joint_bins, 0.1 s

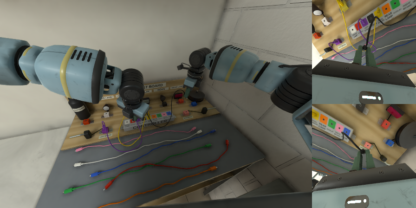R joints 115 30 -99 69 98 -83 -15, 611 -216 183, 12 5 -99, 80 -59 7, 12. L joints 133 17 -115 107 94 -73 56, 464 72 175, 29 13 -95, -45 -85 -26, 12. Torso joints 490. Base. Head -4 40. Camera 135 -6 523, 76 -5 -64, -7 -100 0

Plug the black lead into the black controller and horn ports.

123 122 133 117 129 137 127 1 125 128 128 125 118 135 140 0 128 128 128 128 128 128
